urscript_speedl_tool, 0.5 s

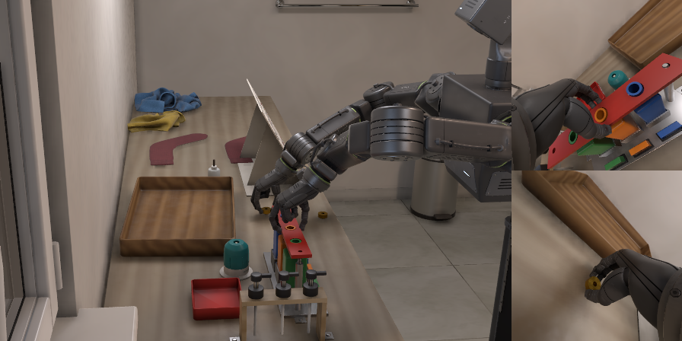R 43 809 1869, 0 100 0, -100 0 -5, 20, tips 13 22 104, 20 54 105, 5 55 106, -8 34 54, -17 33 48. L 88 688 1491, 0 100 1, 99 0 12, 39, tips 13 -12 105, 20 -63 106, 5 -63 105, -9 -36 47, -18 -35 43. Base. Camera 835, 1 35 94, 100 -2 0

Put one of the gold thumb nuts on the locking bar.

speedl(in_tool([0.173, -0.007, -0.127, 0.00, 0.00, -0.58]), a=5) # right
rq_move(240) # right
set_thumb([0.001, 0.010, -0.003]) # right
set_index([0.000, -0.005, -0.003]) # right
set_middle([-0.001, -0.010, -0.004]) # right
set_ring([-0.001, 0.000, -0.008]) # right
set_little([-0.001, 0.000, -0.007]) # right
speedl(in_tool([0.000, -0.001, 0.000, 0.00, 0.00, 0.00]), a=5) # left
rq_move(180) # left
set_thumb([0.000, 0.000, 0.000]) # left
set_index([0.000, 0.000, 0.000]) # left
set_middle([0.000, 0.000, 0.000]) # left
set_ring([0.000, 0.000, 0.000]) # left
set_little([0.000, 0.000, 0.000]) # left
set_base([0.000, 0.000, 0.000])
